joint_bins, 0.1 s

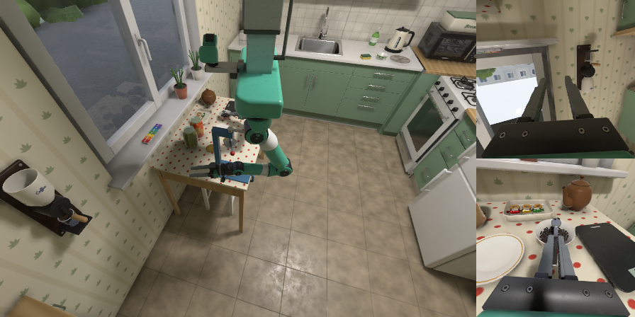R joints 91 2 68 -102 56 -100, 190 -574 75, 80 -48 -35, -52 -86 0, 8. L joints 6 -38 136 5 -14 -5, 318 228 285, 99 8 -10, -8 100 0, 38. Torso joints 324. Base. Camera 27 908 1174, 5 -66 -75, -100 -7 0

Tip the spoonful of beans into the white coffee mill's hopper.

128 128 128 128 128 128 0 128 128 128 128 128 128 120 128 128 128 128
